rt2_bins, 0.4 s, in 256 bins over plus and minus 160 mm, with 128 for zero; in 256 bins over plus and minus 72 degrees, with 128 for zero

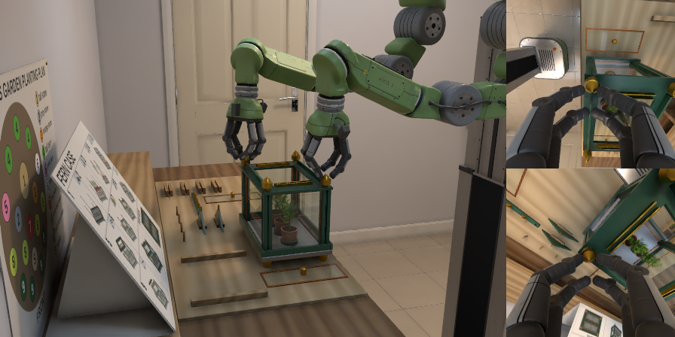R 668 -39 231, 9 8 -99, -67 74 0, 17, tips 19 -17 147, 18 16 146, -18 10 144, -18 -8 144. L 517 150 230, 1 -15 -99, 100 2 1, 16, tips 18 16 146, 18 -16 146, -18 -8 144, -18 8 144. Base. Camera 942 1194 550, -23 -93 -27, -97 24 -1

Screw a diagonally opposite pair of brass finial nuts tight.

0 120 131 129 133 123 194 192 128 124 128 128 131 128 128 135 129 128 119 130 134 131 129 118 128 173 191 128 131 128 128 126 128 128 121 130 128 135 130 128 128 128
